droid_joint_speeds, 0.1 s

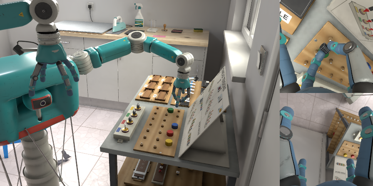R joints 142 42 -101 71 139 -99 -36, 438 -87 1156, 0 0 -100, 0 100 0, 126, tips 0 -73 123, 72 0 123, 0 72 123, -72 0 123. L joints 93 92 -99 76 -69 79 22, 460 583 872, -1 -3 -100, 92 39 -2, 11, tips 0 12 123, 89 0 114, 0 -12 123, -92 0 112. Torso joints 319. Base. Camera 1072 -431 1450, -60 68 -42, 75 67 2

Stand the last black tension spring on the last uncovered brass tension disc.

[0.00, -0.01, 0.00, -0.01, 0.00, 0.00, 0.00, 0.00, 0.000, 0.000, 0.000, 0.000, 0.000, 0.000, 0.000, 0.000, 0.000, 0.000, 0.000, 0.000, 0.14, 0.14, 0.18, 0.68, 0.01, 0.07, 0.37, 1.00, 0.000, 0.000, 0.000, 0.000, 0.000, 0.000, 0.000, 0.000, 0.000, 0.000, 0.000, 0.000, 0.000, 0.000, 0.000, 0.00]
